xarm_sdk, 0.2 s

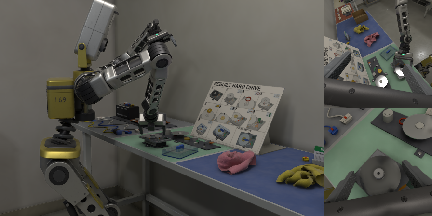R 355 23 862, 22 67 -71, 95 -31 0, 98. L 450 170 1259, 9 -84 -53, -91 15 -39, 110. Base. Camera -43 -1687 1259, 25 96 -16, 97 -25 0
right.set_servo_cartesian([354.7, 22.7, 862.3, 180.0, -45.0, 72.1])
right.set_gripper_position(758)
left.set_servo_cartesian([450.0, 170.5, 1258.6, -143.4, -48.8, -128.6])
left.set_gripper_position(850)
base.move(0.0, 0.0, 0.0)

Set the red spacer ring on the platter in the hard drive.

right.set_servo_cartesian([371.2, 37.7, 873.7, 179.5, -42.7, 75.0])
right.set_gripper_position(519)
left.set_servo_cartesian([450.1, 170.7, 1258.6, -143.4, -48.8, -128.6])
base.move(-0.1, 0.0, 0.0)
